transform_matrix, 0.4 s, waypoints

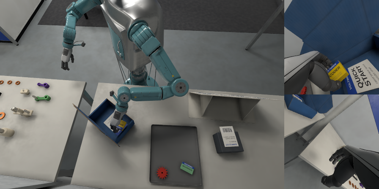R 474 -101 957, 20 -16 -97, 76 65 5, 52, tips 15 13 124, 22 80 125, 4 80 126. L 367 455 937, 2 2 -100, -81 -58 -3, 47, tips 15 -16 124, 21 -77 125, 4 -77 125. Base. Camera 332 747 1791, -19 -40 -90, -86 51 -5
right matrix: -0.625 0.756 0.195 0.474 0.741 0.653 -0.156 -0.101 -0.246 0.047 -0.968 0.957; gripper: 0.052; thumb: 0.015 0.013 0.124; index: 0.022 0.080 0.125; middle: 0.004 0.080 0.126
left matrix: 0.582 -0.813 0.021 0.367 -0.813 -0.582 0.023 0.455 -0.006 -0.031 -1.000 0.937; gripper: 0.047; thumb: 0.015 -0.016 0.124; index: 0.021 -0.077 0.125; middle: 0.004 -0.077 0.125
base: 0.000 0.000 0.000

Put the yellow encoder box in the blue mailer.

right matrix: -0.626 0.755 0.195 0.474 0.741 0.654 -0.156 -0.101 -0.245 0.047 -0.968 0.957; thumb: 0.015 0.014 0.124; index: 0.022 0.081 0.125; middle: 0.004 0.080 0.125
left matrix: 0.339 -0.940 0.026 0.404 -0.941 -0.339 0.010 0.379 0.000 -0.028 -1.000 0.938; gripper: 0.032; thumb: 0.016 -0.036 0.120; index: 0.020 -0.064 0.123; middle: 0.004 -0.069 0.123
